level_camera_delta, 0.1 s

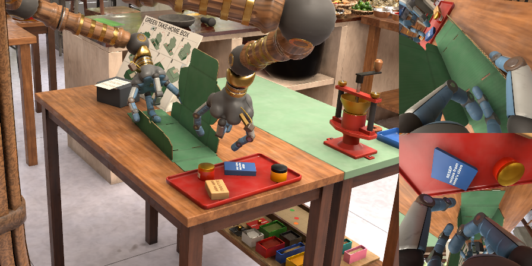R 86 647 1585, -16 93 34, -92 -26 29, 85, tips 0 -45 179, -26 0 113, 0 60 179, -60 0 179. L -103 675 1868, 34 66 -67, -90 2 -43, 154, tips 0 87 183, -26 0 114, 0 -86 182, -37 1 176. Base. Camera 724, 1 37 93, 100 -4 0

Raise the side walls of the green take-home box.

R500500500t500500500i500500501m500500500r499500500 L501504499499501499485t500499501i500500501m501508501r487492503 B500500500
